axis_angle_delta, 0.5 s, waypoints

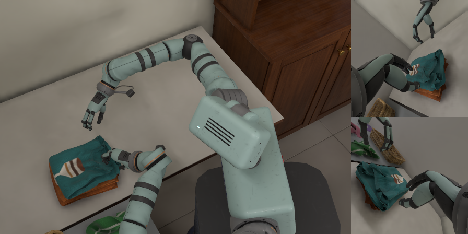R 545 -302 138, 21 29 -94, 61 71 35, 35, tips 12 16 105, 18 63 106, 4 63 106. L 471 -139 139, 34 -15 -93, -84 40 -38, 34, tips 12 -16 104, 18 -63 105, 3 -63 105. Base. Camera 329 569 1331, -5 -60 -80, -100 7 1

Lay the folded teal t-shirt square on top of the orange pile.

right position: 1.0 2.3 -4.5; rotation: 0.66 -0.47 0.58 27.7; gripper: 3.5; thumb: 0.0 0.0 0.0; index: 0.0 0.0 0.0; middle: 0.0 0.0 0.0
left position: 2.3 -0.5 -4.1; rotation: -0.38 -0.87 0.30 21.8; gripper: 3.4; thumb: 0.0 0.0 0.0
base: 0.0 0.0 0.0
